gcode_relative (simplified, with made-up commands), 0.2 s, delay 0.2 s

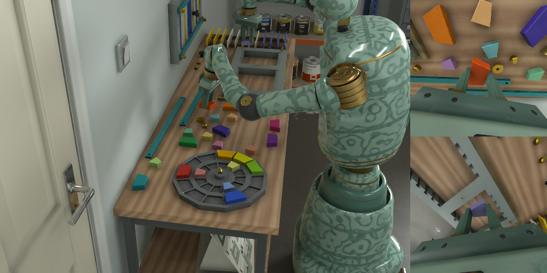R 490 -512 152, 0 -1 -100, 92 -38 0, 32. L 591 -50 61, 17 -6 -98, 28 96 -1, 36. Base. Camera 276 1638 973, 16 -83 -53, -98 -19 -1

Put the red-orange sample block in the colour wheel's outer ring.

T1 G91 G1 X0.0 Y0.0 Z0.0 A0.0 B0.0 C0.0 S18.6
T2 G91 G1 X-2.3 Y49.1 Z0.9 A0.3 B0.1 C10.7 S23.9
